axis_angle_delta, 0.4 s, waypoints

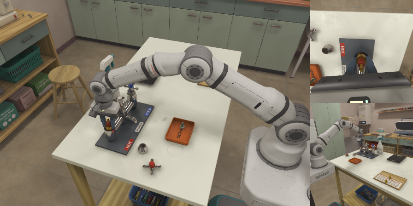R 750 101 112, 0 0 -100, 99 13 0, 30. Base. Camera 279 728 900, 28 -70 -66, -93 -36 -1

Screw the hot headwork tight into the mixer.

position: 0.0 0.1 0.1; rotation: 0.00 0.00 1.00 6.0; gripper: 2.1
base: 0.0 0.0 0.1
